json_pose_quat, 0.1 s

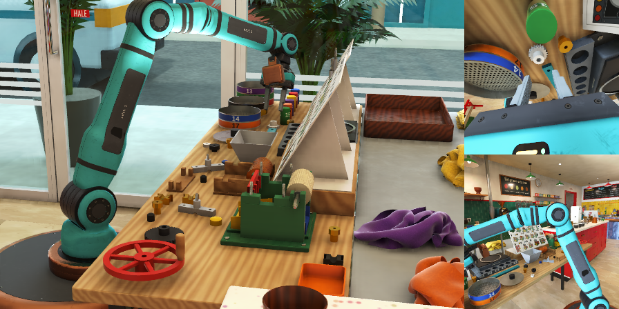R 589 452 858, -10 -40 -91, 97 -26 0, 43. Base. Camera 761 -1900 1414, -13 95 -30, 99 14 1
{"arm": {"position": [0.589, 0.452, 0.858], "rotation": [0.129, 0.775, 0.596, -0.164], "gripper": 0.043}, "base": [0.000, 0.000, 0.000]}

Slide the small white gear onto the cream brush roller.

{"arm": {"position": [0.589, 0.452, 0.853], "rotation": [0.129, 0.775, 0.597, -0.164]}}
